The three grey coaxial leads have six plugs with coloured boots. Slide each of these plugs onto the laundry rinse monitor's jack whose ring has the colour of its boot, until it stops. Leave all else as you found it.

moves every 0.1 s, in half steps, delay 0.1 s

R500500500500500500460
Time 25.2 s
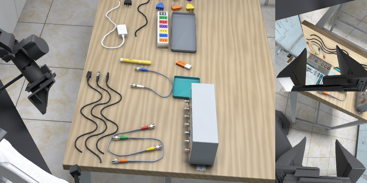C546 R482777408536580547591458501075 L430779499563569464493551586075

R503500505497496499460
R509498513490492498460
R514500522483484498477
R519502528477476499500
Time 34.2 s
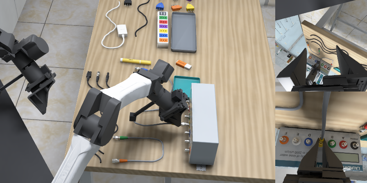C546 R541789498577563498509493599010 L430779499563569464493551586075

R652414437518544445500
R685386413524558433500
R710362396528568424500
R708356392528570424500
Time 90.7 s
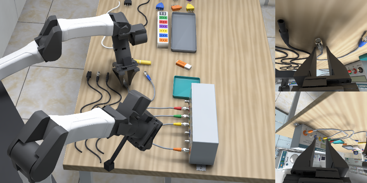C546 R512773463556569547435501576026 L497802551523587456595490529026

L497470506500494500500
L497444506499488498500
L499442507497474495500
L501456506495458491500
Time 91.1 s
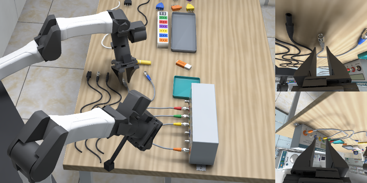C546 R512773463556569547435501576026 L497796552526586457592490537026

L502466504493446490500
L504470503493438490500
L505472502492432489500
L503476505492426489500
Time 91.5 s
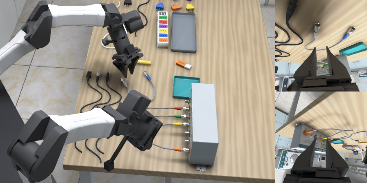C546 R512773463556569547435501576026 L497792552545583467571490570026

L501478502491422487500
L501480497491420487500
L502482495491418487500
L504482495493418486500
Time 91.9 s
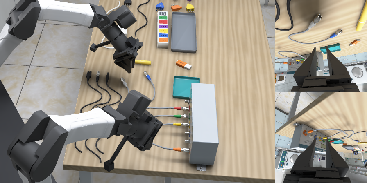C546 R512773463556569547435501576026 L497789552563578494518492598026

L503486496493418486500
L500494496491418487500
L495500496492418489500
L493502495493416490500
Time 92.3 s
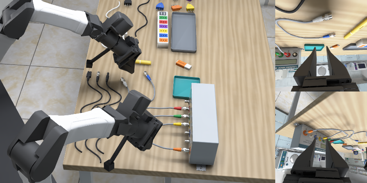C546 R512773463556569547435501576026 L497788551563573526464498593026

L494502494494416492500
L494506494494416494500
L496512493495420496500
L496516493497422495500
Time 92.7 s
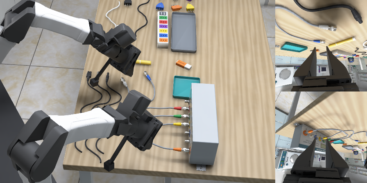C546 R512773463556569547435501576026 L496788550548572550425504566026

L494514494498426496500
L494512494499430498500
L495510496499442498500
L500506496501454497500
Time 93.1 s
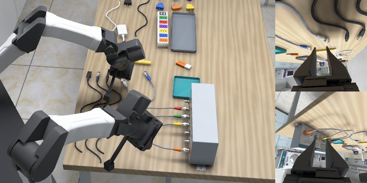C546 R512773463556569547435501576026 L495790549522572565403506525026

L501514497501470497500
L501526497
L499526498500494500500
hold
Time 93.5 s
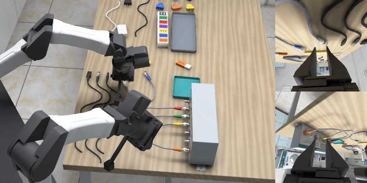C546 R512773463556569547435501576026 L496793549514572568401508512026

L498508501
hold
L499508498501500502509
L499514512502496504500
L501518522504492503500
